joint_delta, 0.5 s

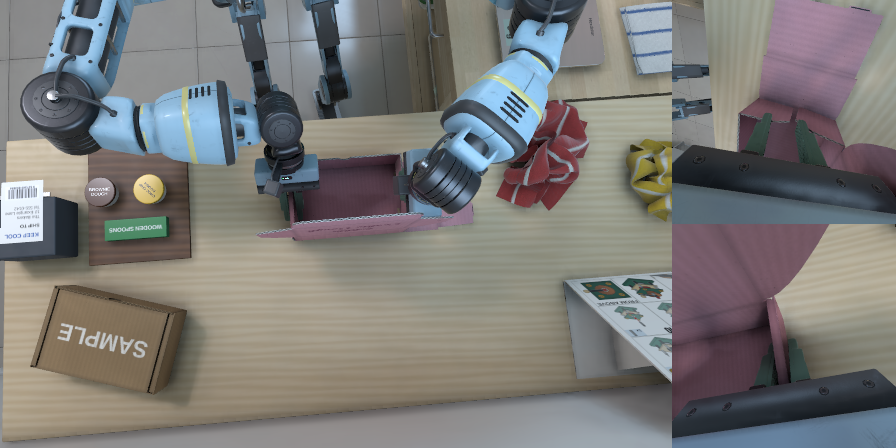R joints 130 24 -101 112 -122 84 -82, 559 -75 31, 61 -7 -79, -12 -99 0, 14. L joints 136 25 -102 75 -64 94 -48, 558 145 73, -20 -5 -98, 97 -13 -19, 34. Torso joints 364. Base. Camera 695 -34 860, -12 4 -99, 21 98 2

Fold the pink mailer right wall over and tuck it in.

R498500497499493498502500 L490496495493499499496501 B500500500
